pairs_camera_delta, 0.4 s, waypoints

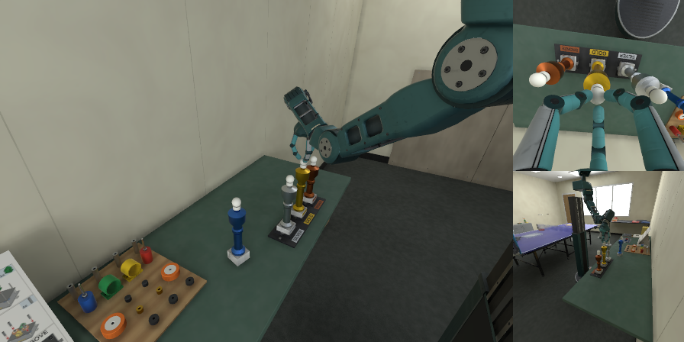R 188 -56 962, -1 88 47, -82 26 -51, 21, tips 0 -19 153, 16 9 153, -16 9 152. Base. Camera 697, 1 -88 -47

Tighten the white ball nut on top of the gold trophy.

position x=+1 y=+0 z=+1 rotation rx=+0.6 ry=-44.0 rz=-23.5 grip=+2 thumb thumb_x=+0 thumb_y=-1 thumb_z=-1 index index_x=+1 index_y=+0 index_z=-1 middle middle_x=+0 middle_y=+0 middle_z=+1 | base forward=+0 left=+0 turn_left=-0.1
